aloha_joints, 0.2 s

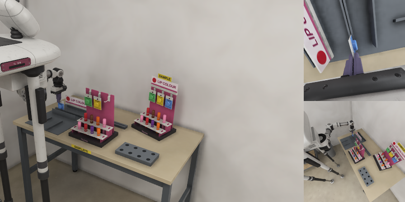R joints -73 86 96 80 93 84 83, 738 322 77, -1 0 -100, -100 0 1, 1. Torso joints 674. Base. Camera -721 -1113 948, 84 38 -39, 44 -89 8
[-1.269, 1.498, 1.669, 1.390, 1.627, 1.468, 1.445, 0.01, 0.674, 0.000, 0.000, 0.000]

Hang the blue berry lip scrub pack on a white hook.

[-1.269, 1.501, 1.667, 1.392, 1.625, 1.470, 1.444, 0.00, 0.674, 0.000, 0.000, 0.000]
